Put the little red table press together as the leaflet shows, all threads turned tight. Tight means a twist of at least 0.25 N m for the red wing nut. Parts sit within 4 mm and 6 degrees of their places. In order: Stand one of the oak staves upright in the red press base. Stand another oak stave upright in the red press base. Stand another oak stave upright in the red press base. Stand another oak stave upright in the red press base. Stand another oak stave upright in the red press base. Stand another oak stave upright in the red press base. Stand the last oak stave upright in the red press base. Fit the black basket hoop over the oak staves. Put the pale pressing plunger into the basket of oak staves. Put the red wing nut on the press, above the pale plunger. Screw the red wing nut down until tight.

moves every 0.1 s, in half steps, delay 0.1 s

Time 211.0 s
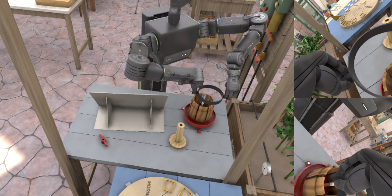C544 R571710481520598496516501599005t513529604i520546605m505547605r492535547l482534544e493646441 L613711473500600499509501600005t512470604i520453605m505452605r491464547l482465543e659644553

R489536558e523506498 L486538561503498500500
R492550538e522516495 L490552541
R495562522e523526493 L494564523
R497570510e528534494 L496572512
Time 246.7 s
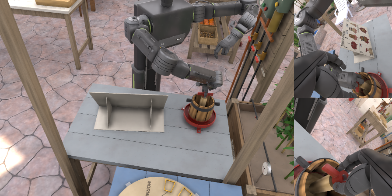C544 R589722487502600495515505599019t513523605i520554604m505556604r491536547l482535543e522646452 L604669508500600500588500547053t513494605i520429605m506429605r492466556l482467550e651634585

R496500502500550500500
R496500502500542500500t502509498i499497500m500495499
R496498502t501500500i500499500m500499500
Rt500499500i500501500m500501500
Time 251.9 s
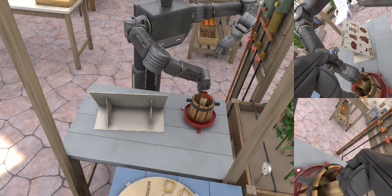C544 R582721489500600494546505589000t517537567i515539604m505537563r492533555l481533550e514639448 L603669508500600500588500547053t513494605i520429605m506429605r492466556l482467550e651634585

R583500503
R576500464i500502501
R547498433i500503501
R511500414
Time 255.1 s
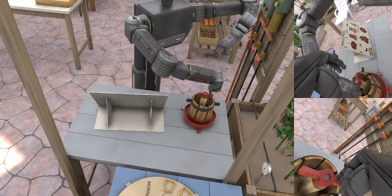C544 R598722485500600495546505589000t517537567i514541605m505537563r492533555l481533550e523648453 L604669508500600500588500547053t513494605i520429605m506429605r492466556l482467550e651633585

R421500461
R409500501
R422500542i500497499
R448500574e485472493
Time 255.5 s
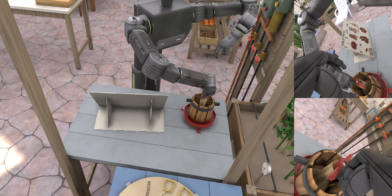C544 R586722479501600494546505589000t517537567i514542605m505537563r492533555l481533550e512647448 L604669508500600500588500547053t513494605i520429605m506429605r492466556l482467550e651634585

R486500587i500498499
R527500584
R562500561
R582500526i499504501
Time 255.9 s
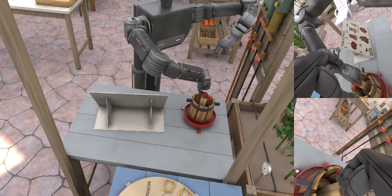C544 R583722491501600494546505589000t517537568i515537603m505537563r492533555l481533550e513643448 L603669508500600500588500547053t513494605i520429605m506429605r492466556l482467550e651634585

R581500483i499505502
R564498447e533530519
R530498422i499503501
R490500414i499502501
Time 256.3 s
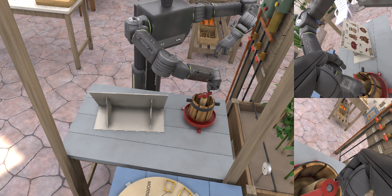C544 R597722490500600495546505589000t517537567i514541605m505537563r492533555l481533550e523648453 L604669508500600500588500547053t513494605i520429605m506429605r492466556l482467550e651634585

R468500428
R470500455
hold
Ri500499500
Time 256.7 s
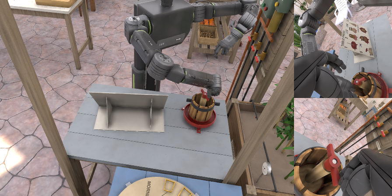C544 R594722479500600495546504589000t517537567i514542605m505537563r492533555l481533550e518650450 L604669508500600500588500547053t513494605i520429605m506429605r492466556l482467550e651634585

hold
Ri500498499
R494498501
R480498496i500498499
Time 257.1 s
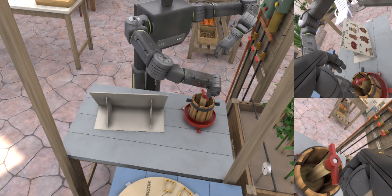C544 R594723479500600495546505589000t517537567i514541605m505537563r492533555l481533550e518650450 L604669508500600500588500547053t513494605i520429605m506429605r492466556l482467550e651634585

R464500494i500501500
R450500498e461488484
R447498505i500501501
R449498518i501495499
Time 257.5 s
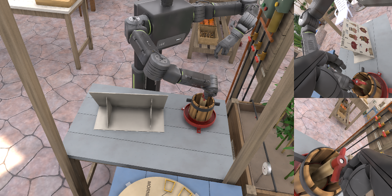C544 R589723478501600494546505589000t517537567i514543605m505537563r492533555l481533550e514649448 L604669508500600500588500547053t513494605i520429605m506429605r492466556l482467550e651634585

R453500529
R463500539
R470500543i500498499
R481500536
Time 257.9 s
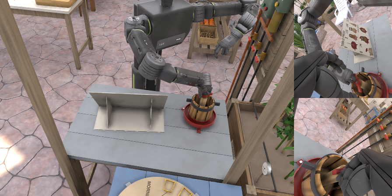C544 R582722482501600494546505589000t517537567i515537603m505537563r492533555l481533550e509646446 L604669508500600500588500547053t513494605i520429605m506429605r492466556l482467550e651634585

Ri500502501
R491500514i499504502
R494500508500500500500i499504502
Ri499504502
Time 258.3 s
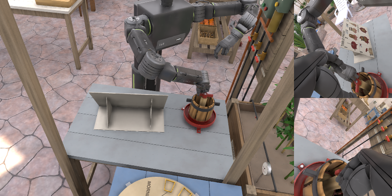C544 R581722485500600494546505589000t517537567i515535603m505537563r492533555l481533550e508645446 L604669508500600500588500547053t513494605i520429605m506429605r492466556l482467550e651634585

Ri499504501
Ri499504501
Ri499506502
R499500507i499507502e504494501
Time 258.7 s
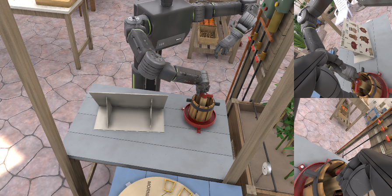C544 R581722486500600495546505589000t517537568i515537604m505537563r492533555l481533550e508646446 L604669508500600500588500547053t513494605i520429605m506429605r492466556l482467550e651634585

R499500517e509490502
R503500528i499505502
R505500535
R505500532i499505502
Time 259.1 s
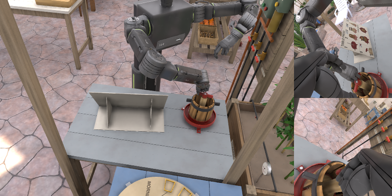C544 R581722487500600495546505589000t517537568i515537604m505537563r492533555l481533550e510644446 L604669507500600500588500547053t513494605i520429605m506429605r492466556l482467550e651634585

Ri498508503
R500500516
Ri498510503
hold
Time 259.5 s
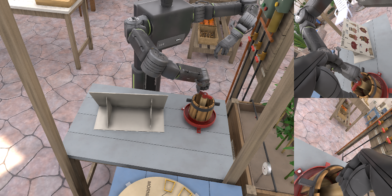C544 R582722491500600494546505589000t517537567i515535603m505537563r492533555l481533550e512644447 L603669508500600500588500547053t513494605i520429605m506429605r492466556l482467550e651634585

Ri497513504
R501500506i497515505
R510500516
R520500526i497516505
R520500529
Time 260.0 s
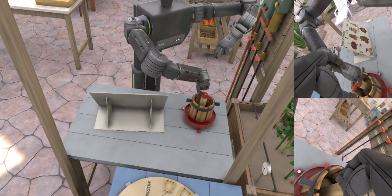C544 R582722491500600495546505589000t517537567i516533602m505537563r492533555l481533550e512644447 L603669507500600500588500547053t513494605i520429605m506429605r492466556l482467550e651634585

Ri496521506
Ri496521507
Ri495527508
Ri495529508
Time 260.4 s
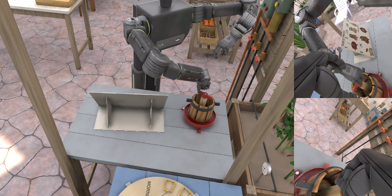C544 R583723492500600495546504589000t517535568i517528599m505537563r492533555l481533550e514644448 L603669507501600500588499547053t513494605i520429605m506429605r492466556l482467550e651634585

R510498516
R502498504i494532508 Lt500505500i500494500m500494500
R490494481 Lt500511500i500489500m500488500
R482474472i494534507 Lt500515499i500484500m500484500
R479444478i495531505e462466487 Lt500512498i500488499m500487500e501500493
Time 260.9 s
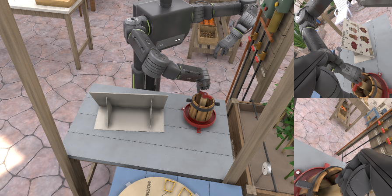C544 R582722491501600495546504589000t517536568i516534602m505537563r492533555l481533550e513644448 L603669507501600500588499547063t513498605i520423605m506423606r492466556l482467550e651634586

R475418493e462444490
R461406510e458434492
R437416521i501494499e442436492
R414426530i502484498e427442492
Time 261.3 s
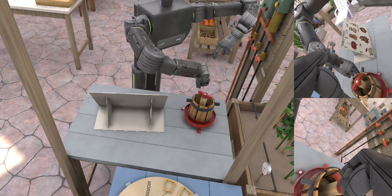C544 R579713489501600494546505589000t517537567i512559608m505537563r492533555l481533550e506637445 L604669508500600500588500547081t513510603i520411604m506410606r492466556l482467550e651634586

R394438538i502484497e414442495
R382444543i502490498e408448499
R377450547e401452504
R374450550e396462511
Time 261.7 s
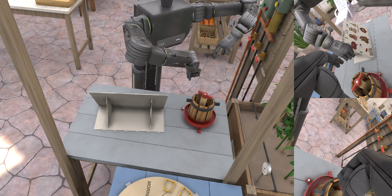C544 R563700494501600494546505588000t517537567i514543605m505537563r492533555l481533550e493626444 L604669508500600500588500547081t513510603i520411604m506410606r492466556l482467550e651634585

R396460542e410472512
R433474528
hold
hold
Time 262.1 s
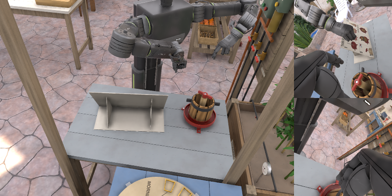C544 R545693500501600494546505588000t517537567i515539604m505537563r492533555l481533550e477620446 L603669508500600500588500547081t513510603i520411604m506410606r492466556l482467550e651634585

hold
R499500502
hold
R496500502
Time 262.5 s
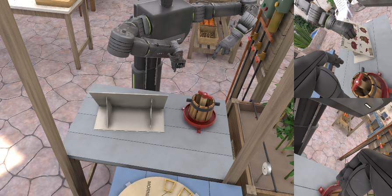C544 R544693501500600494546505589000t517537567i515539604m505537563r492533555l481533550e477620446 L604669507500600500588500547081t513510603i520411604m506410606r492466556l482467550e651634585

hold
hold
Rt500501503i499505501m500500501
Rt499497519i499519504m500501513
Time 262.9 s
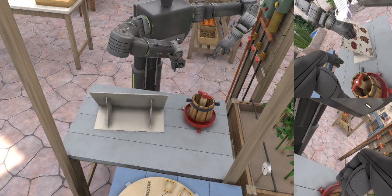C544 R544693501500600494546505589000t517537567i515539604m505537563r492533555l481533550e477620446 L604669508500600500588500547081t513510603i520411604m506410606r492466556l482467550e651634585

Rt497480534i500535503m499516532
Rt496459532i502541500m499536539l501500500
Rt496456518i504532497m500545528
Rt499473504i505520496m501535512
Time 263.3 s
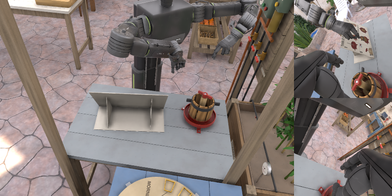C544 R544693501500600495546505589027t515520600i515569608m504550594r492533555l481533550e477620446 L604669508500600500588500547081t513510603i520411604m506410606r492466556l482467550e651634585

Rt499487498m501522501
Rt500494499m501510499
hold
hold
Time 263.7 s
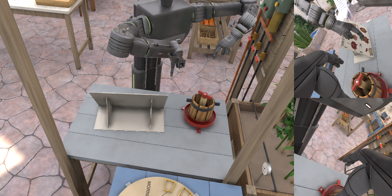C544 R544693501500600495546505589081t513491603i519589604m505588606r492533555l482533550e477620446 L604669508500600500588500547081t513510603i520411604m506410606r492466556l482467550e651634585

hold
hold
hold
hold
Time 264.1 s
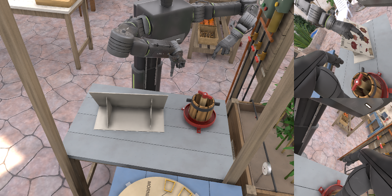C544 R544693501500600495546505589081t513489603i520589604m505589605r492533555l482533550e477620446 L604669508500600500588500547081t513510603i520411604m506410606r492466556l482467550e651634585

hold
hold
hold
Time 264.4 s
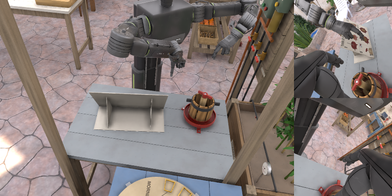C544 R544693501500600495546505589081t513489603i520589604m505589605r492533555l482533550e477620446 L604669508500600500588500547081t513510603i520411604m506410606r492466556l482467550e651634585

hold
hold
hold
hold
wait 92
done
